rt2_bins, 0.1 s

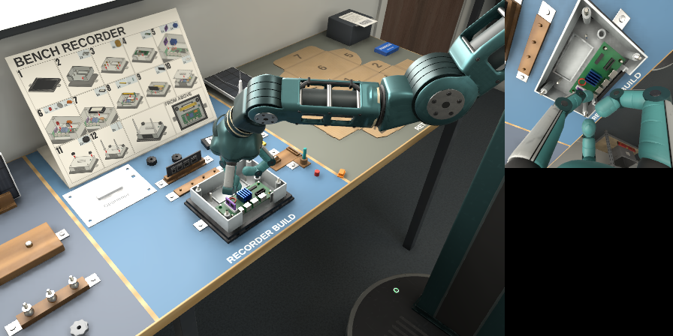R 402 -419 876, 0 0 -100, -5 100 0, 10, tips 0 0 153, 17 10 113, -17 10 112. Base. Camera 846 68 1486, -54 -54 -65, -71 70 1

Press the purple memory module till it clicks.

0 132 128 128 128 128 128 238 128 128 128 128 128 128 128 128 128 128 128 128
